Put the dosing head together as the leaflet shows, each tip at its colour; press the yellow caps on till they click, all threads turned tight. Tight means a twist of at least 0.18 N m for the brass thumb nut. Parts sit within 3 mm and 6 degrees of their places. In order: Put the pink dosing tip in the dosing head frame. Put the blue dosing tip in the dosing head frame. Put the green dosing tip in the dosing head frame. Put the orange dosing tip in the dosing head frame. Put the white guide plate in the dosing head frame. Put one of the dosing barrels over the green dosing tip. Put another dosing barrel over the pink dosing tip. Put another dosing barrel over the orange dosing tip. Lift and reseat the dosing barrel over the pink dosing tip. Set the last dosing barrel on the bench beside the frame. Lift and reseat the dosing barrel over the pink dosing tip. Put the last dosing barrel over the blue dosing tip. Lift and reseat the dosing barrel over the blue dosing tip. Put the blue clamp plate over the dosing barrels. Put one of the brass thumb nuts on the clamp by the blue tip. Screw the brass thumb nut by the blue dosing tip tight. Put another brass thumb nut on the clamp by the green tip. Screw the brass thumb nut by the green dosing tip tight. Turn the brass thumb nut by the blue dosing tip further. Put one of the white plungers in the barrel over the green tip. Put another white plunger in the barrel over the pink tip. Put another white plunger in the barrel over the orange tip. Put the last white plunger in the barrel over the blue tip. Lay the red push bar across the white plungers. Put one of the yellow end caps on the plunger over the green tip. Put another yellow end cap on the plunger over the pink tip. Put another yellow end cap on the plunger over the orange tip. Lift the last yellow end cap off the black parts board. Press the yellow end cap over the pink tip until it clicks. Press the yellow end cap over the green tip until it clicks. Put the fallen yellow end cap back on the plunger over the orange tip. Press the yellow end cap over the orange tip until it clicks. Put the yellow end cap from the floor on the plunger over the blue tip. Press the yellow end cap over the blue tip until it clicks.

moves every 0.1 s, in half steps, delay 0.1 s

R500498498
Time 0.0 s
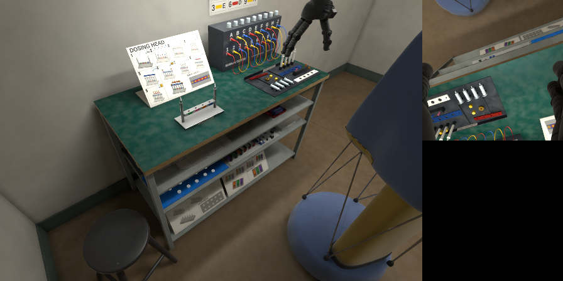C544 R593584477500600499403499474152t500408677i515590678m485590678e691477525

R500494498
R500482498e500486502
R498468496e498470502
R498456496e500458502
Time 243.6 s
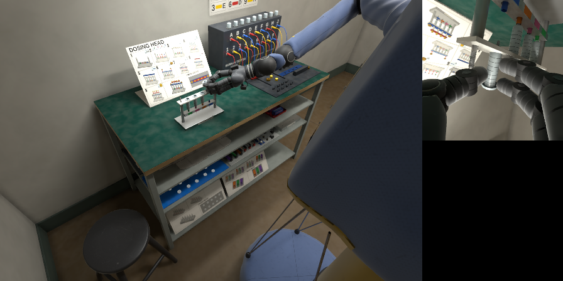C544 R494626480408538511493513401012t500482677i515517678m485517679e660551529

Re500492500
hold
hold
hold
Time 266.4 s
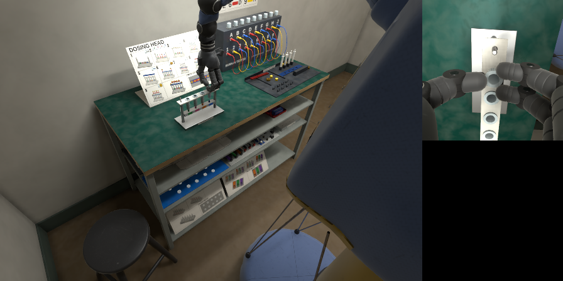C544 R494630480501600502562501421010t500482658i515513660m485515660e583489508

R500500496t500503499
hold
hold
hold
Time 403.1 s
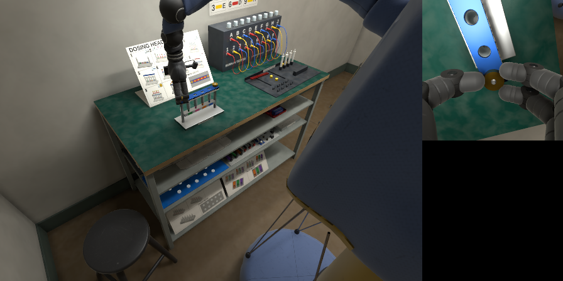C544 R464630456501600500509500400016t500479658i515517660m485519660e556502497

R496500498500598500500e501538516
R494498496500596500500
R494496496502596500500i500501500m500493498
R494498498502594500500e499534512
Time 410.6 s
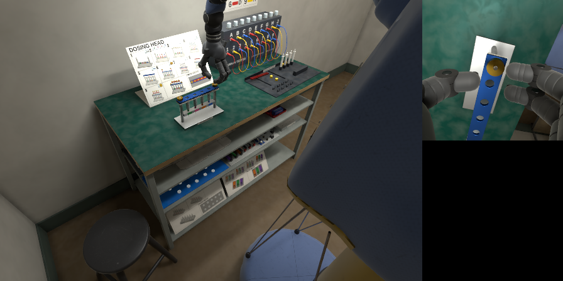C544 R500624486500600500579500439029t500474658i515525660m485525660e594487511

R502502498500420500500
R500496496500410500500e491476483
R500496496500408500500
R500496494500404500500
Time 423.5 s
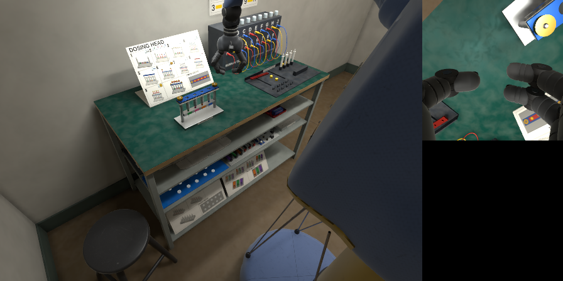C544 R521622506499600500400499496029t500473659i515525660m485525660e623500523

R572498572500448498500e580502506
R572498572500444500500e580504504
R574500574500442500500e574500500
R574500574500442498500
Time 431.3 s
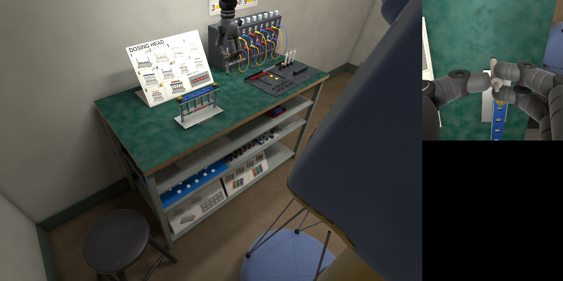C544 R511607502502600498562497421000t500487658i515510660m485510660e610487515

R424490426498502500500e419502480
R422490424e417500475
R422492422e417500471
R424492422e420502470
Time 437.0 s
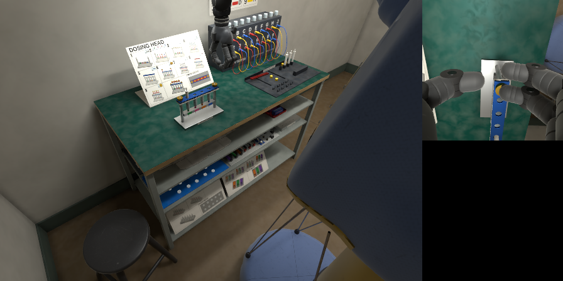C544 R512613504501600497561497421018t500479659i515519660m485519660e614491518

R578506572502498498500e575506512
R576504570e575510512
R578504570e577516512
R578506570e576516510
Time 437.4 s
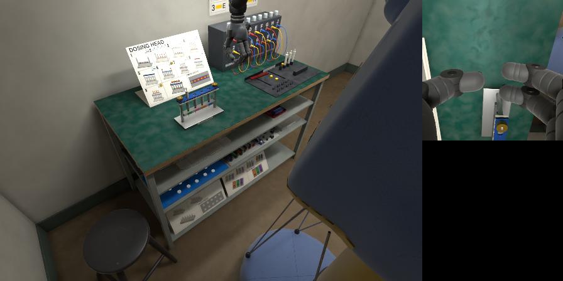C544 R530615521501600498562498422018t500479659i515519660m485519660e633493521

R576506570502500500500e572516506
R576506572e570518504
R576508572e566520504
R576508572502498500500e564520501
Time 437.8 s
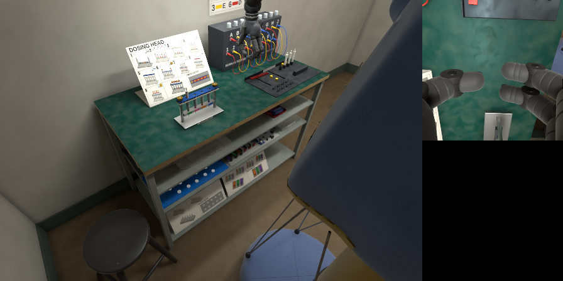C544 R548617538501600498562498422018t500479659i515519660m485519660e649497522

R576508570e560520499
R578508570e556522499
R578508570e552522499
R574510570e546522499
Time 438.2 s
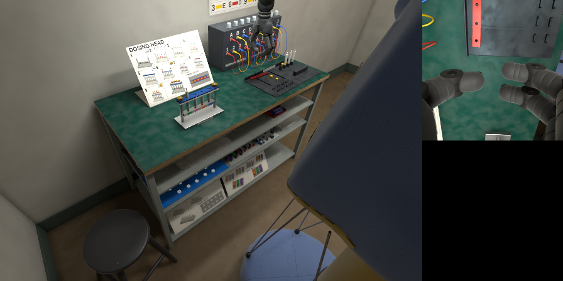C544 R565620554500600498563499422018t500479659i515519660m485519660e663501521

R576510572e542518496
R576510570
R576510570502498500500
R576512570e540544502
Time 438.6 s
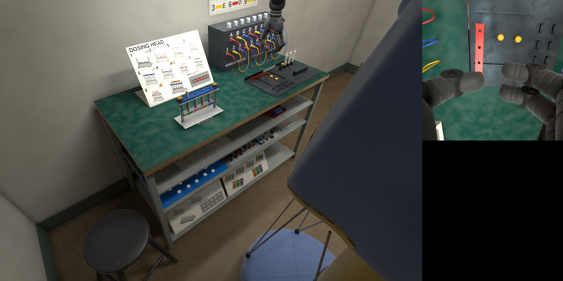C544 R582623571500600498564499423018t500479659i515519660m485519660e673505520

R578514572e534546504
R576514572e524532501
R574514570e516522501
R574514570504500498500
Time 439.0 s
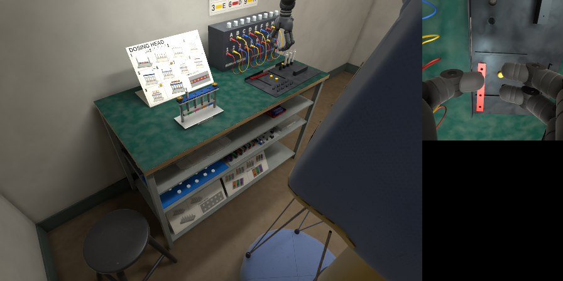C544 R600627588500600498564499423018t500479659i515519660m485519660e680512520

R570516568e512536505
R565520560
R546524541502500500500
R523522521
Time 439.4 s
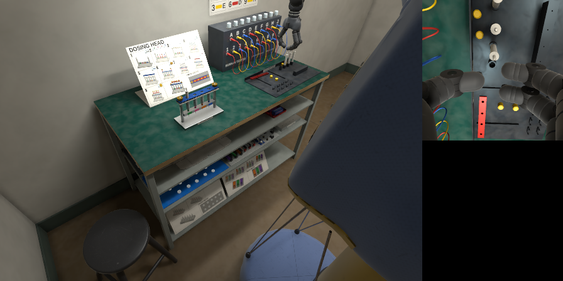C544 R614632601500600499564499423018t500479659i515519660m485519660e683518521

R508510506
hold
hold
hold
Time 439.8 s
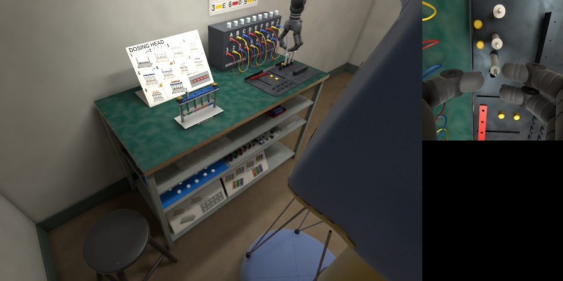C544 R615634603500600500564500423018t500479659i515519660m485519660e683519521

hold
hold
R498496496
hold
R498496496
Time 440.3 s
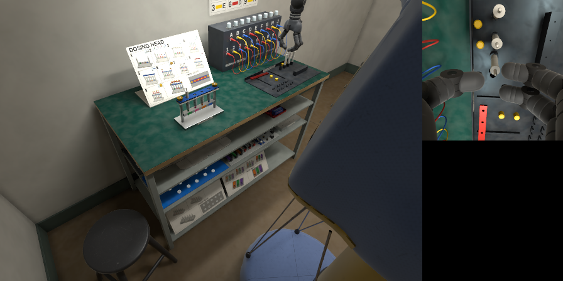C544 R615634602500600500564500423018t500479659i515519660m485519660e683519521

hold
hold
R500516496
R498534496e494530508
R500538496e493540510
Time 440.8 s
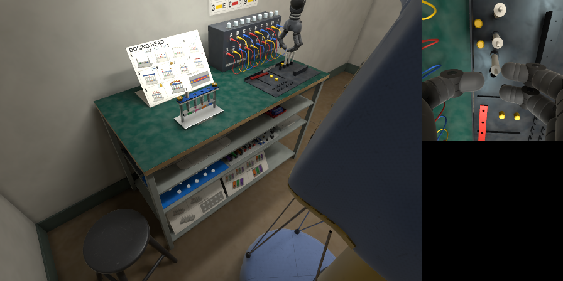C544 R615637602500600500564500423018t500479659i515519660m485519660e683521521

R500530498e494532508
R500518498
R500508496
R500502494
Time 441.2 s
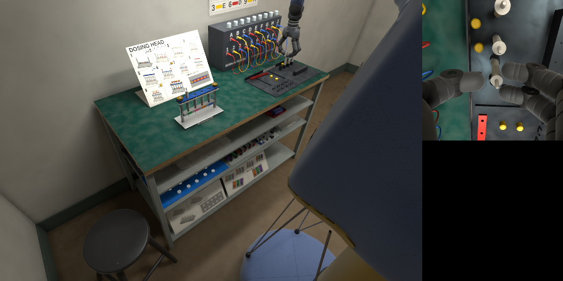C544 R615644602500600500564500423018t500479659i515519660m485519660e683525522

hold
hold
Rt500505500i500496500m500496500
Rt500506500i500495500m500495500
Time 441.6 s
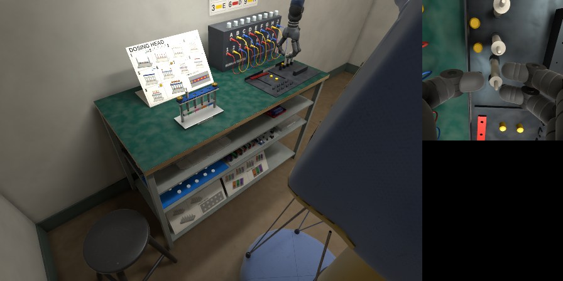C544 R615644602500600500564500423017t500480659i515519660m485519660e683526522

Rt500506500i500495500m500495500
Rt500504500i500495500m500495500
R500496498t500503500i500495500m500495500
Rt500503500i500495500m500495500
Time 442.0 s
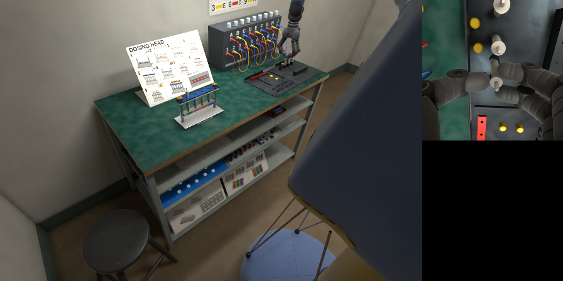C544 R615644602500600500564500423004t500486659i515513660m485513660e683526522

Rt500499500i500495500m500495500
Rt500500499i500499500m500499500
Rt500502498i500499499m500499499
Rt500505497i500499498m500499498
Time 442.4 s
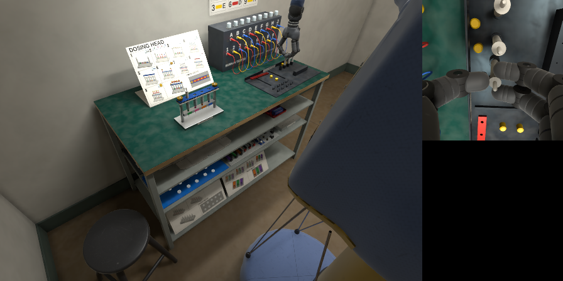C544 R615644602500600500564500423002t500485659i515510660m485510660e683526522

hold
R500488496i500497499m500498499
R498474496i500497499m500497499
R496454494
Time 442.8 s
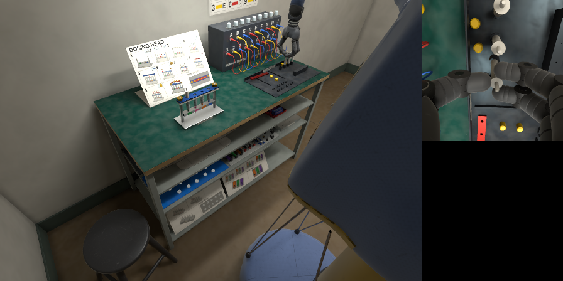C544 R615642602500600500564500423001t500487658i515510660m485510660e683525522

R489438487
R466436464
R441446439e490478499
R428456428e480478503
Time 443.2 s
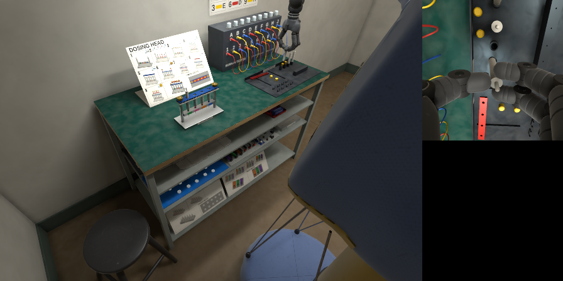C544 R608630595500600501564501423000t500487658i515510660m485510660e684520520

R424462426e476480505
R426468426
R426470424498500500500
R424472422
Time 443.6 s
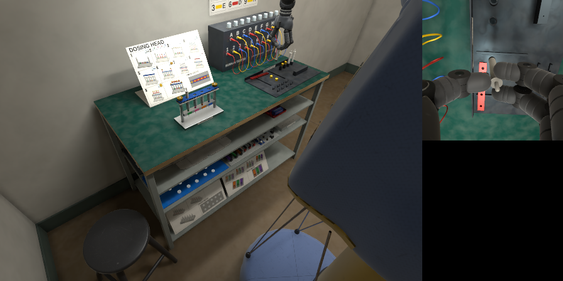C544 R591623579500600501564500423000t500487658i515510660m485510660e680516521

R424472424496500500500e457484510
R424474424e453480509
R422474424e450468505
R424478424e446456501
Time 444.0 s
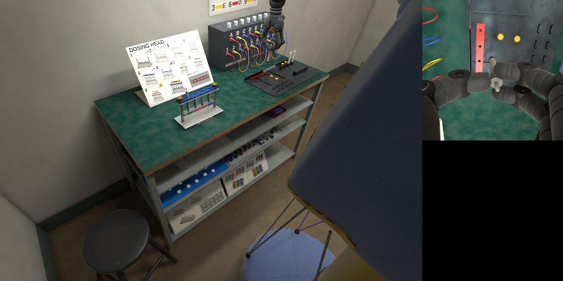C544 R574618563501600500564499423000t500487658i515510660m485510660e671510522

R424476422498502500500
R424476422
R424480424e442486507
R424480424498500500500e438482505
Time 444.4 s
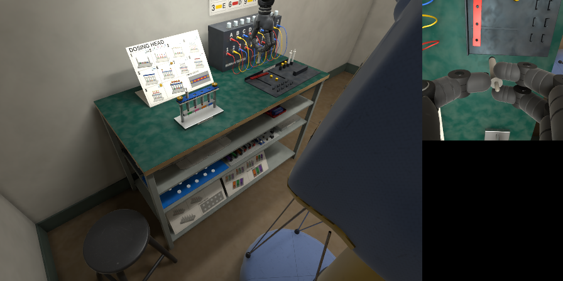C544 R557614546501600499563498422000t500487658i515510660m485510660e659503523

R424480424e436476500
R424482424e428460492
R424482424e426460490
R424482422498502500500e428476494
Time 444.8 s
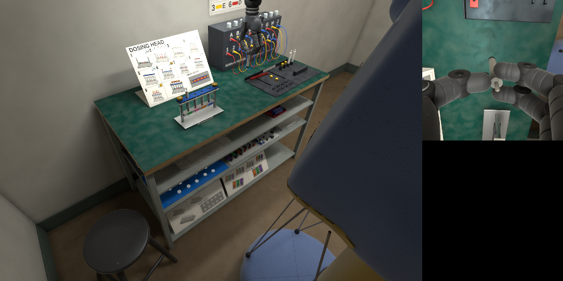C544 R539610529502600499563498422000t500487658i515510660m485510660e642494521

R424482424e428488496
R424484426e428492496
R424486424e426492492
R424486422e424492490
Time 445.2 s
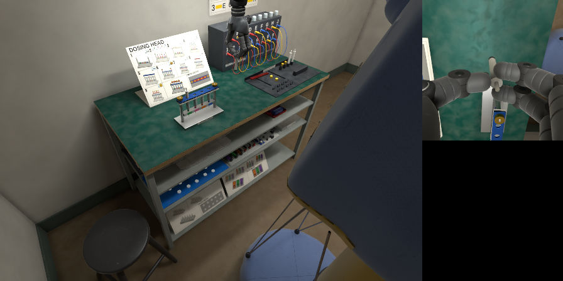C544 R522607513502600498562497422000t500487658i515510660m485510660e625490519

R424486422498500500500e421496488
R424488424e421496486
R424490424e419498482
R424490424e419498480
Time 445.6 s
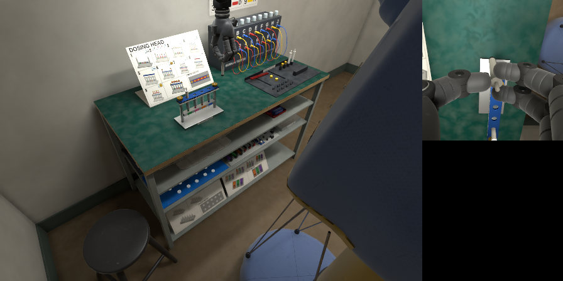C544 R505605496503600497562496422000t500487658i515510660m485510660e606488515

R422492422e415502477
R422494422e415504473
R424500422e415508471
R428504428498502500500e421510472
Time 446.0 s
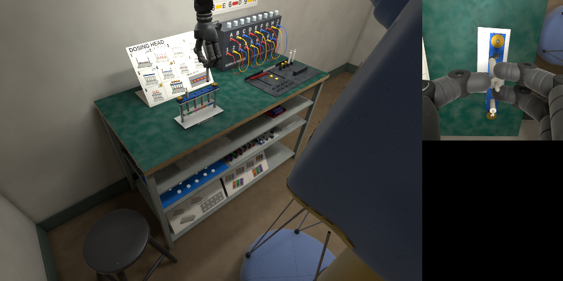C544 R488605479503600497562496422000t500487658i515510660m485510660e587488508

R435510434
R456520454
R475524473
R491514489
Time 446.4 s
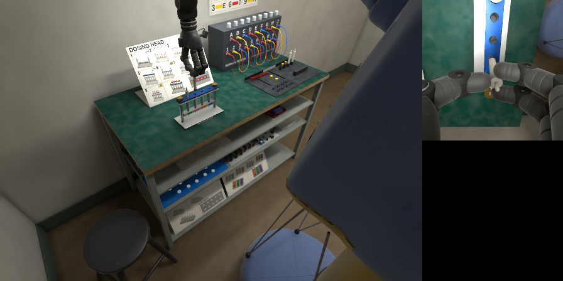C544 R477609469504600496562495421000t500487658i515510660m485510660e574491504

hold
hold
hold
R500506498
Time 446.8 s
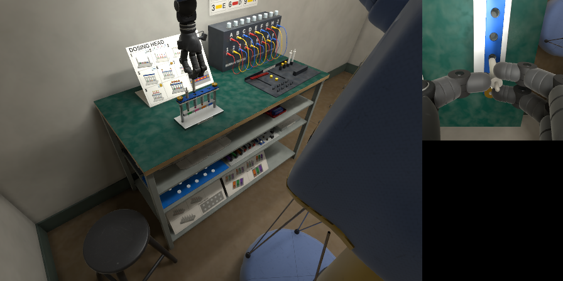C544 R477610468503600496562495421000t500487658i515510660m485510660e574491504

R502516498498500498500
R502516498
R500512498
R500514496
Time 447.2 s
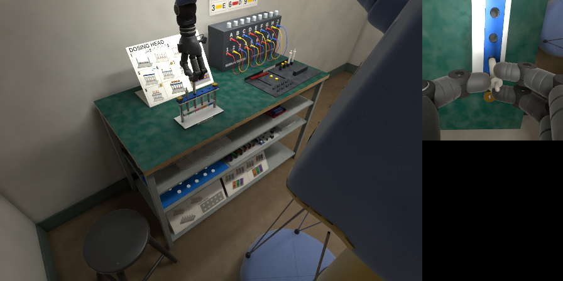C544 R477613469504600495562494421000t500487658i515510660m485510660e573494505

R500520496
R500530498
R500538498
R500540496e492524506
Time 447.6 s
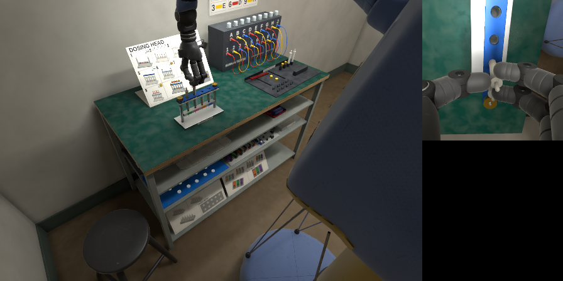C544 R477620469504600495562494421000t500487658i515510660m485510660e572498506

R500534496
R500524496
R500512498
R500504498
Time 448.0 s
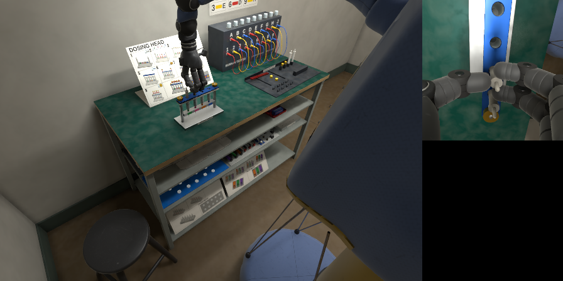C544 R477626469504600495561494421000t500487658i515510660m485510660e570501507

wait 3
R500496498t500502499i500499499m500499499
Rt500498500i500503500m500503500
R500494496t500493500i500508500m500508500
R500490496t500492501i500509500m500509500
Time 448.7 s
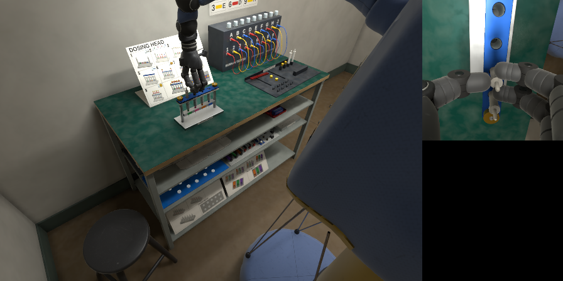C544 R477626469504600495561494421005t500485658i515513660m485513660e571501507

R500474496m500508501
R502456500m500504501
R517442515
R538442534e551466513
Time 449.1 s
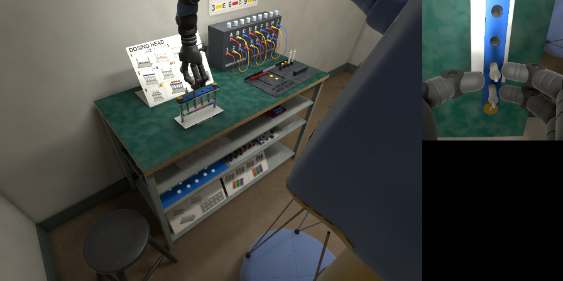C544 R479618470504600496562494421018t500479659i515520660m485520660e574497507

R559458553e571474524
R573480566e582490533
R578492574500498500500e588500535
R576496572e584502531
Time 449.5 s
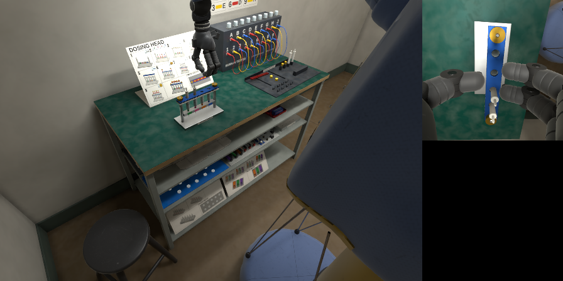C544 R494612485503600495562494422018t500479659i515520660m485520660e593493513

R576498570e583502527
R576498572e583504525
R580500572e583508523
R578502572502500500500e583510521
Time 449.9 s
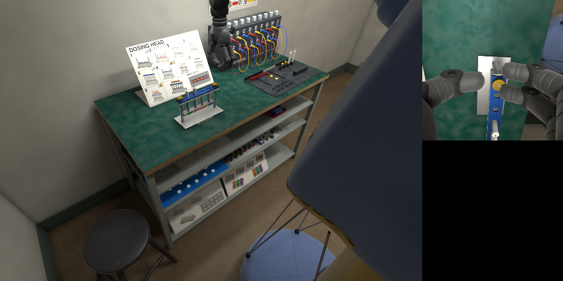C544 R511613501503600495562494422018t500479659i515520660m485520660e612493519

R578504572e581510516
R578502572e579512512
R578504570e578514510
R576504570502498500500e576514508
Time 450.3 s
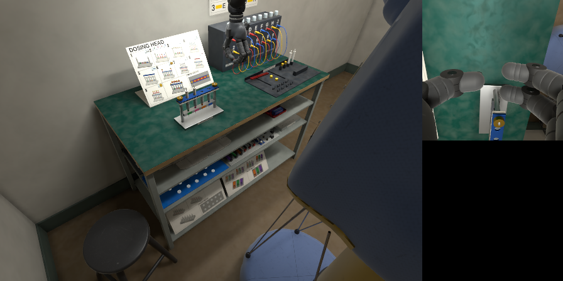C544 R529614518502600496562495422018t500479659i515520660m485520660e632495521

R574504572504498500500e572516508
R576506570e570518506
R578508572e570516502
R578508572502500500500
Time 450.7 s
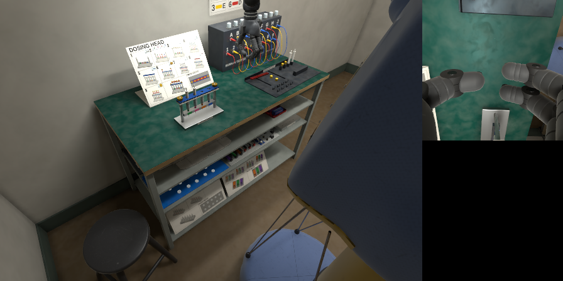C544 R547616535502600497563496422018t500479659i515520660m485520660e648498522

R576506570
R576508570
R576508572e554518497
R576508570504500500500e550514495
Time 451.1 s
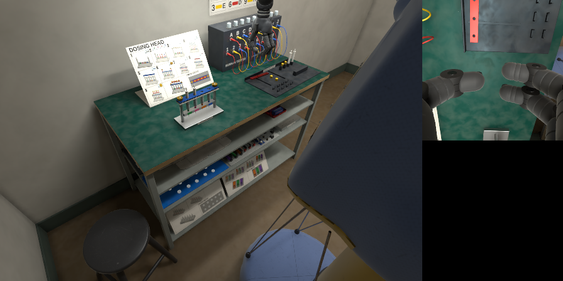C544 R564619552501600497563497423018t500479659i515520660m485520660e663502522

R576508570e548518495
R578510572e542522496
R578510574502498500500e540522496
R576510572e532520498
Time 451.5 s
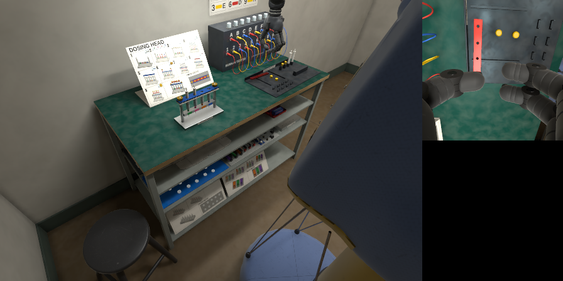C544 R582621569500600498564498423018t500479659i515520660m485520660e674506520

R574510570e528520498
R576512572e524518497
R576512570504500500500e518516499
R576512570e516522501
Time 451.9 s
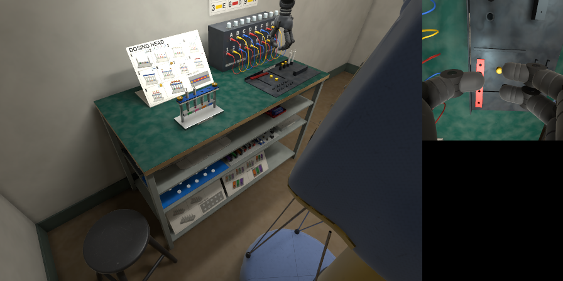C544 R599625586500600498564499423018t500479659i515520660m485520660e680510519

R574514570e514542507
R574516570
R572520568
R565520562
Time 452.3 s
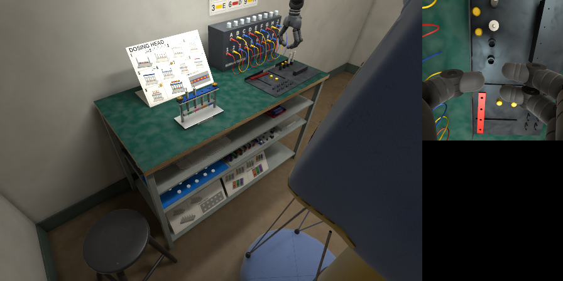C544 R616629602500600499564499423018t500479659i515520660m485520660e683516520

R544520542
R523520521e496534508
R508512506
hold
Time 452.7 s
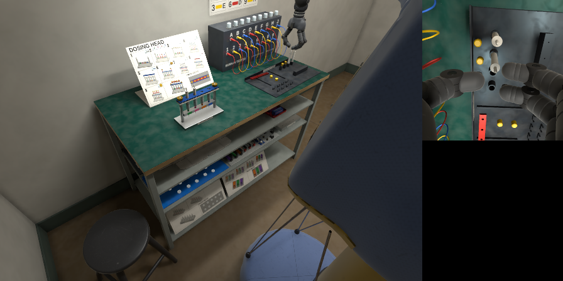C544 R623634609500600499564499423018t500479659i515520660m485520660e683521521

R498494496502500500500
hold
R500500496
R498516496
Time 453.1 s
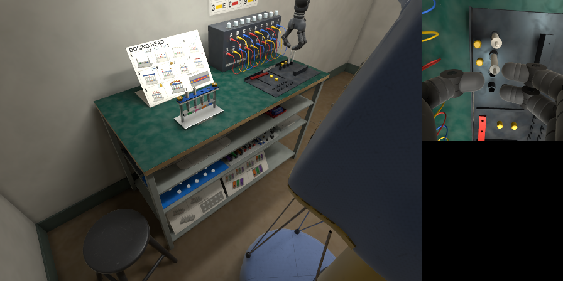C544 R623634609500600500564500423018t500479659i515520660m485520660e683521521

R498532496
R500536496
R500530496
R500520496
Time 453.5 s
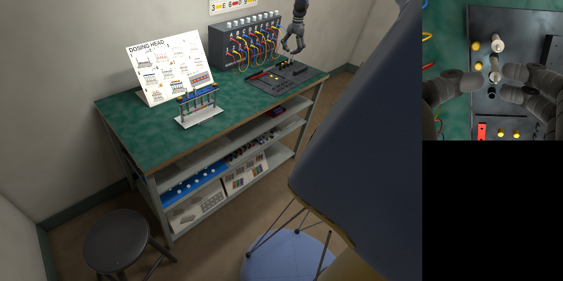C544 R622642609500600500564500423018t500479659i515520660m485520660e683525522

R500508496
R500502496
hold
hold
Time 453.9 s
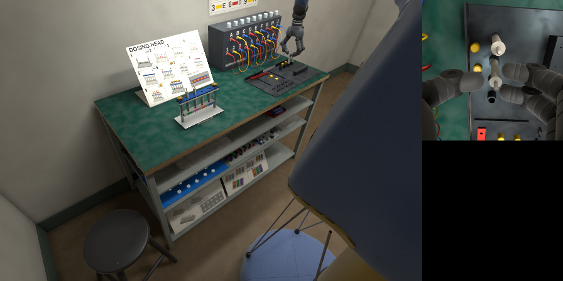C544 R622644609500600500564500423018t500479659i515520660m485520660e683525522

hold
Rt500507500i500495500m500495500
hold
Ri500495500m500494500
Rt500504500i500495500m500494500
Rt500503500i500495500m500495500
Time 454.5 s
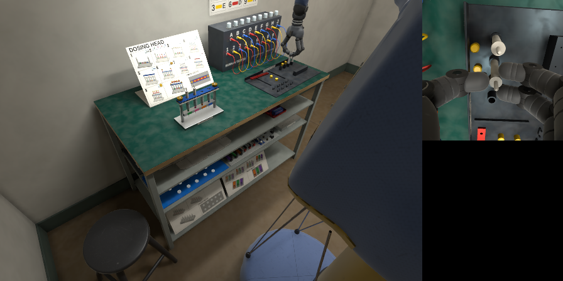C544 R622644609500600500564500423007t500485659i515515660m485514660e683525522

Rt500503500i500495500m500494500
Rt500498499i500495500m500499499
Rt500498499i500495500
Rt500502499i500499499m500498499
